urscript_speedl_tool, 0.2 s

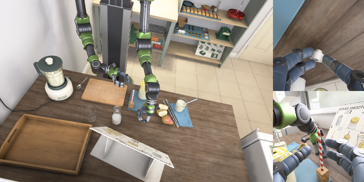R 28 825 722, 67 0 -75, -75 0 -67, 25, tips 0 -22 146, 12 21 147, -12 21 147. L 153 978 549, -32 93 -16, 44 0 -90, 11, tips 0 14 144, 12 -17 147, -12 -12 145. Base. Camera 1010, 10 78 62, 99 -12 0

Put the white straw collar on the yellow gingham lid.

speedl(in_tool([0.000, 0.000, 0.000, 0.00, 0.00, 0.00]), a=5) # right
rq_move(203) # right
set_thumb([0.000, 0.000, 0.000]) # right
set_index([0.000, 0.000, 0.000]) # right
set_middle([0.000, 0.000, 0.000]) # right
speedl(in_tool([0.010, 0.010, 0.014, -0.09, -0.31, -0.11]), a=5) # left
rq_move(255) # left
set_thumb([0.000, 0.000, 0.000]) # left
set_index([0.000, 0.000, 0.000]) # left
set_middle([0.000, 0.000, 0.000]) # left
set_base([0.000, 0.000, 0.00])
